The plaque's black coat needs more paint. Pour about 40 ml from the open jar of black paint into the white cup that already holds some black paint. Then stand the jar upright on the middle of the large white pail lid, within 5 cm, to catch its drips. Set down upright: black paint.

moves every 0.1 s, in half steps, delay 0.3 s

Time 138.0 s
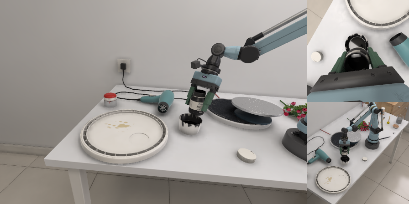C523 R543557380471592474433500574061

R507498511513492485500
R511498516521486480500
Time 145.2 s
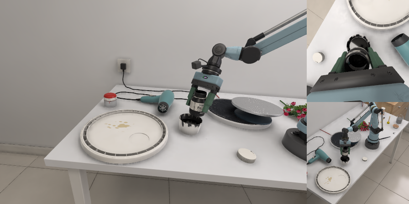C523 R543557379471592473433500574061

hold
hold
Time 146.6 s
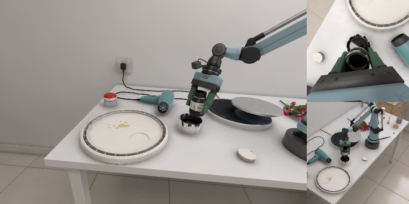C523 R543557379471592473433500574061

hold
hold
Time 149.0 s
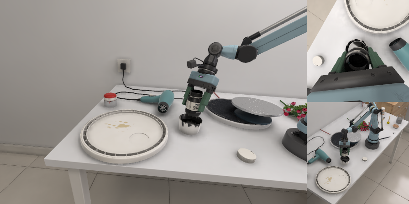C523 R539556378471592474434501575061

R377506476500532500500
R377508476500532500500
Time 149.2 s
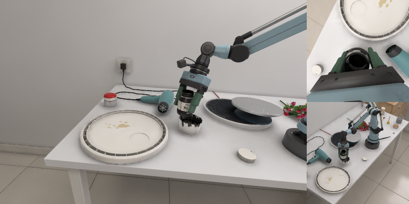C523 R527556375469592477440500580061

R379512477500530500500
R379518477501530503500
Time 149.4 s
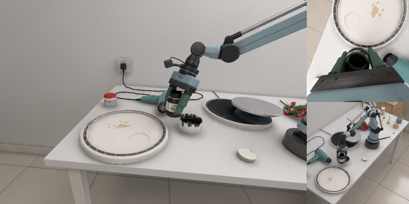C523 R519556374467592479446500584061

R381522478501530503500
R397526481501528503500
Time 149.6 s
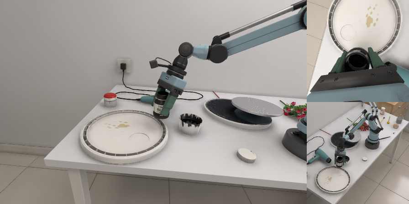C523 R507557371466592482455500589061

R415530484499524502500
R438532490499518502500
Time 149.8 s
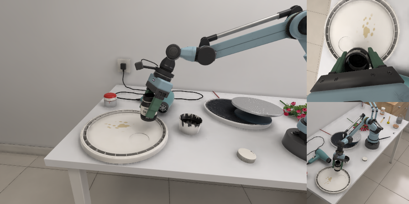C523 R492559368464592487466500594061

R458532494499512502500
R478530497502506501500
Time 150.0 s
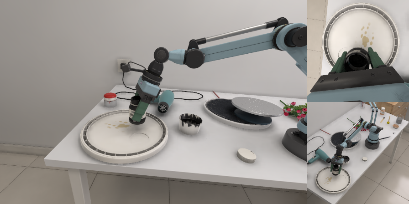C523 R483562367463592491475500597061

R490526499
R496520501
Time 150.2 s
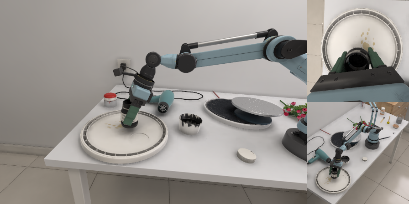C523 R477565366462592492480500598061

R499514502
hold
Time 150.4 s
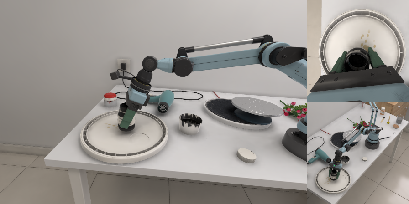C523 R475568365461592493482500598061

hold
hold
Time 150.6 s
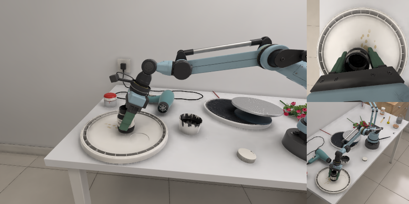C523 R475570365461592494482499598061

R500500500
hold
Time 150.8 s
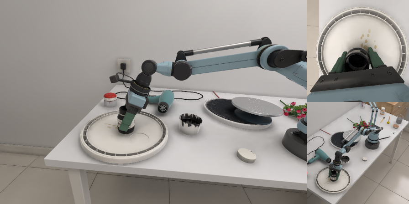C523 R475570365461592493482500598061

hold
hold
